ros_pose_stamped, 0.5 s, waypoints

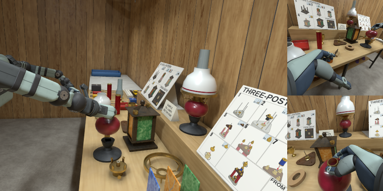R 595 -186 201, 17 80 -58, 98 -22 -1, 17, tips 14 18 104, 13 57 105, 5 38 53, -9 37 47. L 400 363 109, -10 -81 -58, -99 13 0, 81, tips 13 10 103, 18 -89 104, 3 -90 105, -11 -90 102. Base. Camera 524 -988 502, 26 93 -25, 97 -25 8
right_pose: {position: {x: 0.5949, y: -0.1865, z: 0.2006}, orientation: {x: -0.697, y: -0.552, z: -0.354, w: 0.290}}
right_gripper: {position: 0.0166}
right_thumb: {thumb_x: 0.0137, thumb_y: 0.0181, thumb_z: 0.1044}
right_index: {index_x: 0.0128, index_y: 0.0570, index_z: 0.1051}
right_middle: {middle_x: 0.0053, middle_y: 0.0376, middle_z: 0.0531}
right_ring: {ring_x: -0.0086, ring_y: 0.0366, ring_z: 0.0466}
left_pose: {position: {x: 0.4001, y: 0.3632, z: 0.1088}, orientation: {x: 0.584, y: -0.668, z: 0.305, w: 0.345}}
left_gripper: {position: 0.0806}
left_thumb: {thumb_x: 0.0126, thumb_y: 0.0103, thumb_z: 0.1033}
left_index: {index_x: 0.0177, index_y: -0.0890, index_z: 0.1043}
left_middle: {middle_x: 0.0034, middle_y: -0.0895, middle_z: 0.1052}
left_ring: {ring_x: -0.0105, ring_y: -0.0901, ring_z: 0.1021}
base: {forward: 0.0000, left: 0.0000, turn_left: 0.000}

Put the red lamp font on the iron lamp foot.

right_pose: {position: {x: 0.5946, y: -0.1862, z: 0.1952}, orientation: {x: -0.697, y: -0.552, z: -0.354, w: 0.290}}
right_gripper: {position: 0.0011}
right_thumb: {thumb_x: 0.0165, thumb_y: 0.0351, thumb_z: 0.1003}
right_index: {index_x: 0.0154, index_y: 0.0409, index_z: 0.1001}
right_middle: {middle_x: 0.0053, middle_y: 0.0371, middle_z: 0.0536}
right_ring: {ring_x: -0.0086, ring_y: 0.0362, ring_z: 0.0469}
left_pose: {position: {x: 0.3999, y: 0.3638, z: 0.1086}, orientation: {x: 0.584, y: -0.668, z: 0.306, w: 0.345}}
base: {forward: -0.0001, left: 0.0002, turn_left: 0.000}
